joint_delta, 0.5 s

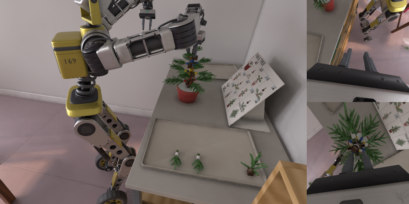R joints 109 24 -94 84 102 -83 -160, 511 -53 1071, 17 15 -97, 64 -76 0, 25. L joints 126 8 116 67 -134 -111 5, 396 431 1109, -20 -46 -87, -92 40 1, 36. Torso joints 401. Base. Camera 58 -858 1376, 24 79 -56, 96 -29 1

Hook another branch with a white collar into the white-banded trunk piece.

R541513508499533470526500 L499499500502500502499500 T501 B500500500
